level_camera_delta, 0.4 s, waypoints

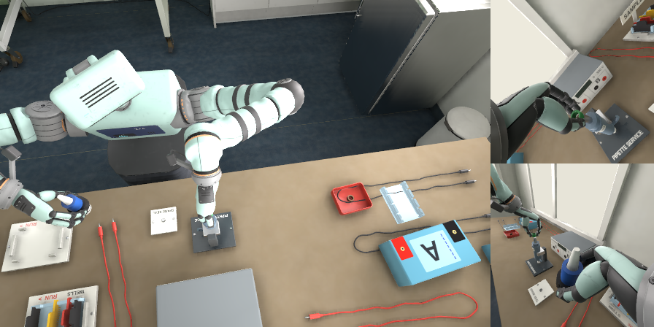R -375 629 210, 50 78 36, 59 0 -81, 37, tips 12 14 105, 18 63 105, 4 64 106. L -79 678 208, 0 100 0, -10 0 99, 14, tips 13 -24 105, 18 -50 106, 3 -52 105. Base. Camera 875, 2 89 46, 100 -3 0

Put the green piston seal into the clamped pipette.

R500500500500500500485t501508499i499496500m500497500 L499509498500500500486t501491498i499507498m500503499 B500500500
